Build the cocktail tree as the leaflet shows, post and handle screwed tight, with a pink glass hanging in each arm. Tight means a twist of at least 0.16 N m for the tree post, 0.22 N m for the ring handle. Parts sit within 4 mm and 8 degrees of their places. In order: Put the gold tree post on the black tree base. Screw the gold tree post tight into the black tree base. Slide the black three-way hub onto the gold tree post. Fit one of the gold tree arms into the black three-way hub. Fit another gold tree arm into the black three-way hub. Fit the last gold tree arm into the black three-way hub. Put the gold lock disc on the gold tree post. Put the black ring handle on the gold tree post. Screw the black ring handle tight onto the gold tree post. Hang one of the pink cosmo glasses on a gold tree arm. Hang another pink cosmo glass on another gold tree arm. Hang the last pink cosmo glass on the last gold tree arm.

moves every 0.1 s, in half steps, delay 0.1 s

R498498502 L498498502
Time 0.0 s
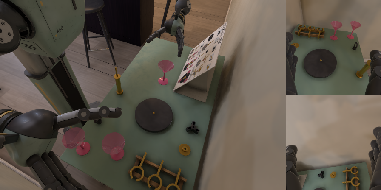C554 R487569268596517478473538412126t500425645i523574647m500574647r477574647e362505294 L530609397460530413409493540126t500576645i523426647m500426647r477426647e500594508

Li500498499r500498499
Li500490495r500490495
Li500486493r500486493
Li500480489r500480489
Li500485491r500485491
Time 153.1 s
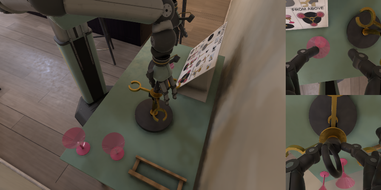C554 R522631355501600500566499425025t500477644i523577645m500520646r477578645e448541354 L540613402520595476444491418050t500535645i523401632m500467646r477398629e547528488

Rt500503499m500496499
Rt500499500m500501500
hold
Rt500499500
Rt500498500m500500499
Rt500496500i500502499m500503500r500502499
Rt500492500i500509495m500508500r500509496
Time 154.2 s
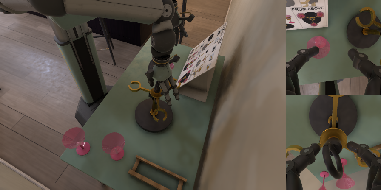C554 R522631355501600500567499425051t500465644i523593636m500534646r477594636e448541354 L540613402520595476444491418050t500535645i523401632m500467646r477398629e547528488

Rr500508494
hold
R496498500500496498500i500503498r500503497
R496498500500476500500
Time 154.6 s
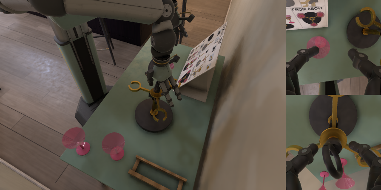C554 R522631355501600500568499426054t500464644i523601630m500535647r477601631e448541354 L540613402520595476444491418050t500535645i523401632m500467646r477398629e547528488

R496496500500450500500i500501499
R498496500500420500500r500503497e504480514
R496496500500398500500
R496498502500388500500
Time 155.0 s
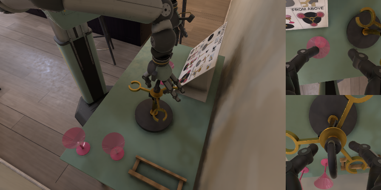C554 R522630355501600500596499473054t500464644i523602629m500535647r477600632e448537356 L540613402520595476444491418050t500535645i523401632m500467646r477398629e547528488

R496498502500386500500e504474518
R496498500500386500500
R496498500500386500500
R496498500500386500500
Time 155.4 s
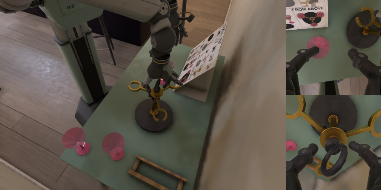C554 R522631355501600500589499546054t500464644i523602629m500535647r477600632e448532358 L540613402520595476444491418050t500535645i523401632m500467646r477398629e547528487

R496498500500386498500e504486514
R496498502500388498500e504498506
R496498500498388500500e502504502
R496498500498386500500e504506502
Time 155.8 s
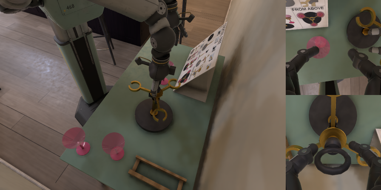C554 R521630355501600500512500599054t500464644i523602629m500535647r477600632e448529361 L540613402520595476444491418050t500535645i523401632m500467646r477398629e547528487

R496500500500386500500e504506502
R496498500500388500500e504504502
R496498500498386500500t500501501m500498500r500503497e504502504
R496498500498386500500t500504501m500495500e504502504
